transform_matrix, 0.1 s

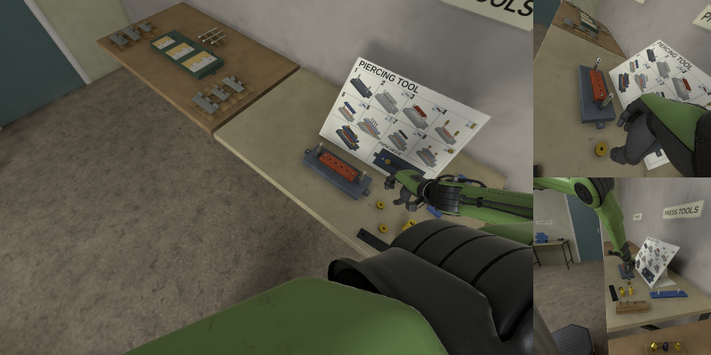R 297 -531 111, 2 -2 -100, 97 -26 2, 38, tips 15 20 125, 24 73 126, 6 74 125, -10 40 66. Base. Camera 113 -25 812, 48 -19 -86, -37 -93 0
matrix: 0.258 0.966 0.019 0.297 0.966 -0.258 -0.022 -0.531 -0.016 0.024 -1.000 0.111; gripper: 0.038; thumb: 0.015 0.020 0.125; index: 0.024 0.073 0.126; middle: 0.006 0.074 0.125; ring: -0.010 0.040 0.066
base: 0.000 0.000 0.000

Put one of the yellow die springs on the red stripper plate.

matrix: 0.102 0.995 -0.017 0.263 0.995 -0.102 0.002 -0.546 0.000 -0.017 -1.000 0.100; gripper: 0.039; ring: -0.010 0.040 0.067
